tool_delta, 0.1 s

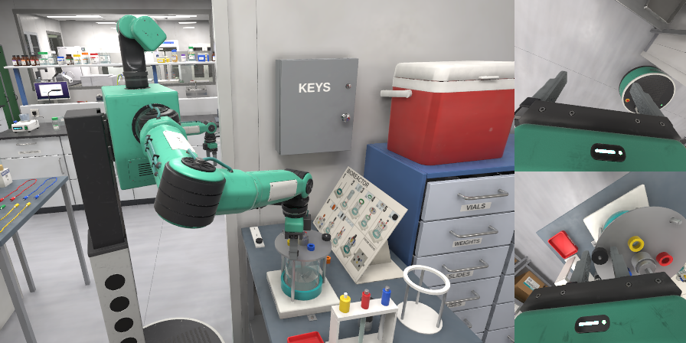R 93 530 775, 0 100 0, 12 0 99, 35. L -284 605 1827, 0 100 0, 44 0 -90, 110. Base. Camera 736, -1 35 94, 100 2 0

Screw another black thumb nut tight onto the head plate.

R500500500500500498500 L500500500500500500500 B500500500
